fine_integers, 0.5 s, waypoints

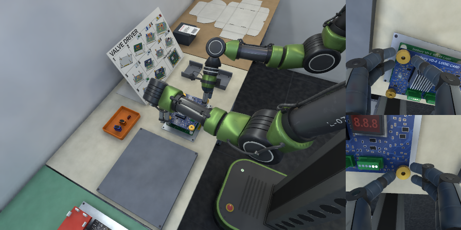R 455 -75 56, 1 -2 -100, 16 -99 2, 24, tips 0 -21 145, 12 19 146, -12 20 146. L 564 84 57, -1 1 -100, 19 -98 -2, 25, tips 0 22 146, 12 -21 147, -12 -21 147. Base. Camera 283 507 766, 30 -50 -81, -88 -46 -5
45452,-7503,5580,31126,2510,93,2373,0,-2132,14482,1151,1920,14641,-1152,1982,14641,56415,8446,5673,-31128,-2992,149,2515,0,2152,14551,1151,-2077,14683,-1152,-2067,14651,0,0,0

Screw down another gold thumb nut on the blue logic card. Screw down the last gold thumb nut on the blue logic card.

45340,-7528,4891,27812,14421,27,2666,0,-2205,14491,1151,2075,14639,-1152,1977,14602,56529,8355,4904,-27647,-14951,-46,2549,0,2177,14547,1151,-1984,14685,-1152,-2044,14651,-8,72,0
